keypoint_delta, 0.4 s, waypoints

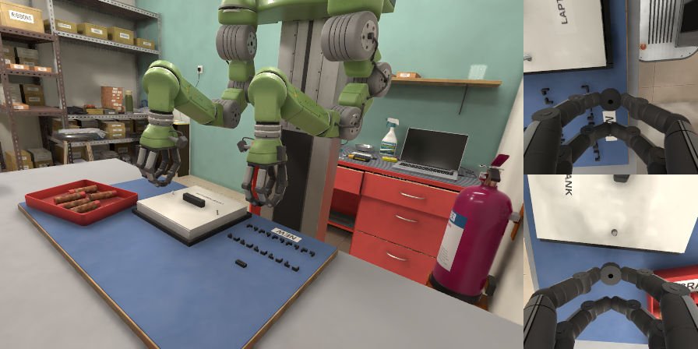R -260 239 690, -8 100 4, -49 0 -87, 17, tips 19 -16 146, 18 17 146, -18 5 142, -18 -6 142. L 30 238 588, 6 100 -6, 68 0 74, 17, tips 19 16 146, 18 -17 146, -18 -5 142, -18 6 142. Base. Camera 314, 2 28 96, 100 -9 0

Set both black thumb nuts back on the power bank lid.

R511485478481499480515499500t500516493i500478491m500489494r500511494 L433485459487501475495501515t500482492i500525489m500512493r500488493 B500500500
